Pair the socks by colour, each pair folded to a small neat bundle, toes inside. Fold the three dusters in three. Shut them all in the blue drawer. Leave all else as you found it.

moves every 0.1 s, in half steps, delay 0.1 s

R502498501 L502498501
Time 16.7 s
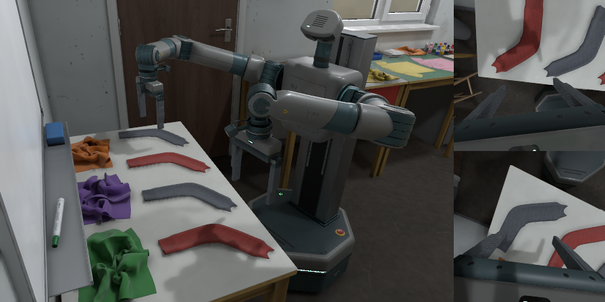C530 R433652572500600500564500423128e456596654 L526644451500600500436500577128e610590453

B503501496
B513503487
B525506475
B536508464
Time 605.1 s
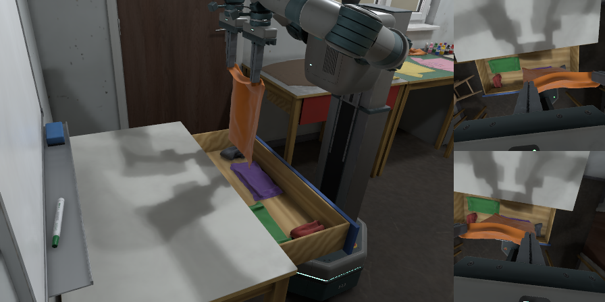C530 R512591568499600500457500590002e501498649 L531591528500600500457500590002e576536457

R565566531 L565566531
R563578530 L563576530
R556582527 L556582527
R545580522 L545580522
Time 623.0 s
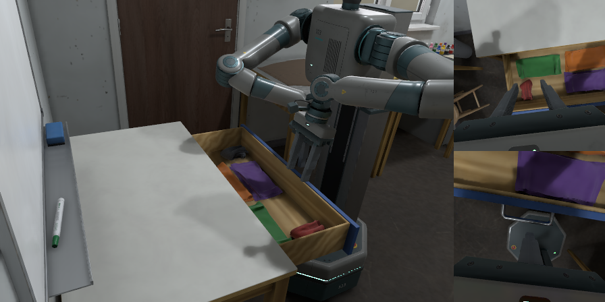C530 R586689554500600500457500590000e510601583 L560641468484598493457500590060e644562432

R486548487 L509496491
R485530489
L503498499
hold
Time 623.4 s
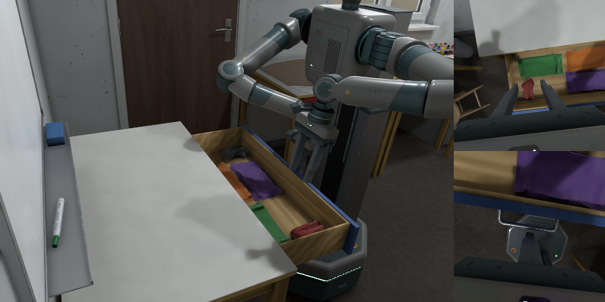C530 R584695552500600500457500590000e510605585 L561641467484598493457500590060e646562432

hold
R501500503
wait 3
L500498504
R500498504
hold
hold
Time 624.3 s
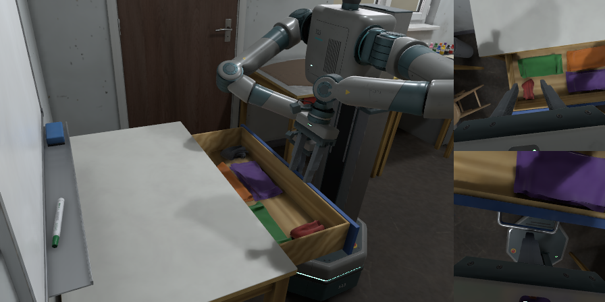C530 R584696552500600500457500590000e510605585 L561640467484598493457500590060e646562432

hold
hold
R496500500
R491500496
R485500494
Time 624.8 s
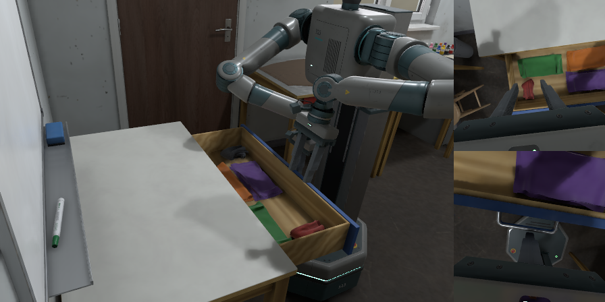C530 R584696552500600500457500590000e509605586 L561641467484598493457500590060e646562432

R482498492
R475498491
R470498489
R461498485e486478507
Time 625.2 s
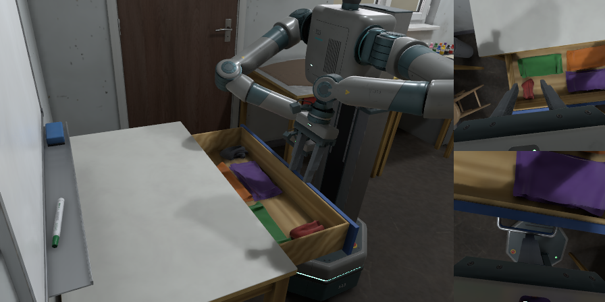C530 R581696551501600500457500590000e508604587 L561640467484598493457500590060e646562432

R456498481
R452498479 L499498502
R451498478
R447498477499500502500
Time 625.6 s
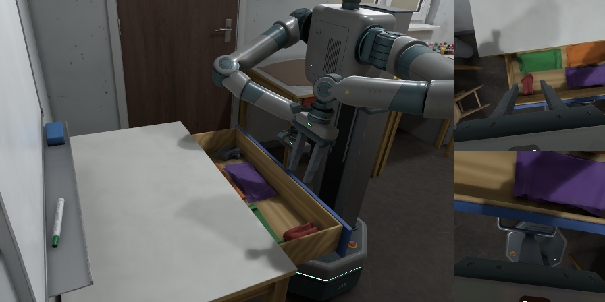C530 R574696548501600500457500590000e505600589 L561641467484598493457500590060e646562432

R443498475
R443498475
R440498473
R438498473e484478511
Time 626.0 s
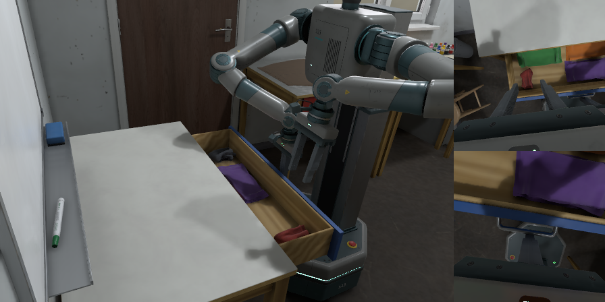C530 R566696544501600500457500590000e502598591 L561640467484598493457500590060e646562432

R434498471e483472510
R432498470
R430498469
R429496468
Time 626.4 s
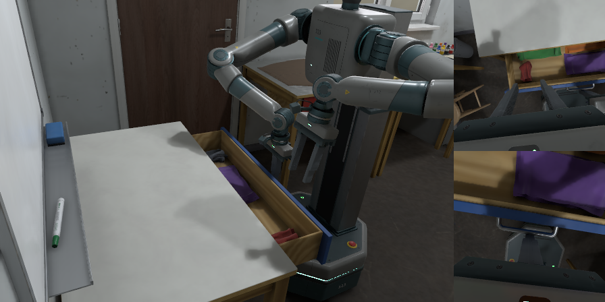C530 R556696539501600500457500590000e500594593 L561640467484598493457500590060e646562432

R429496468
R430496469
R432496470
R432498470
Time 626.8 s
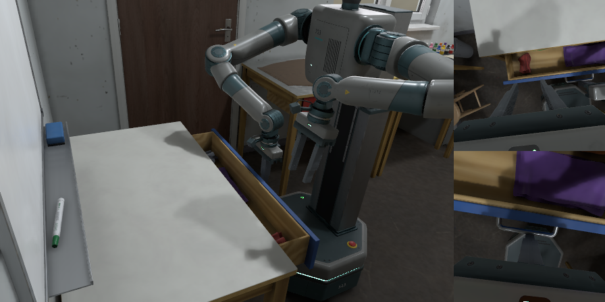C530 R545696534501600500457500590000e498592595 L561640467484598493457500590060e646562432

R434498471
R434498471e496486500
R438498473e496486498
R440496473e499490497
